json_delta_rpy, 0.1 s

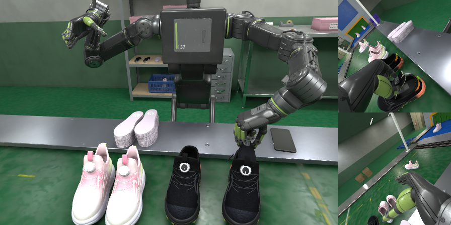R 395 -346 395, 72 56 -41, 60 -80 -5, 96, tips 15 -12 123, 21 106 124, 4 106 125, -13 107 122, -28 104 102. L 581 181 121, -1 -1 -100, 15 99 -1, 12, tips 16 -27 125, 15 -66 125, 6 -44 69, -10 -41 62, -22 -39 56. Camera 1147 39 513, -88 -13 -46, -13 99 -3

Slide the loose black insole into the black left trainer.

{"left": {"position": {"x": 3.5, "y": -1.4, "z": -3.1}, "rotation": {"roll": 0.2, "pitch": -0.7, "yaw": -0.1}, "grip": 0.11, "ring": {"ring_x": 0.0, "ring_y": 0.1, "ring_z": 0.9}, "little": {"little_x": 0.8, "little_y": -0.2, "little_z": 1.0}}}
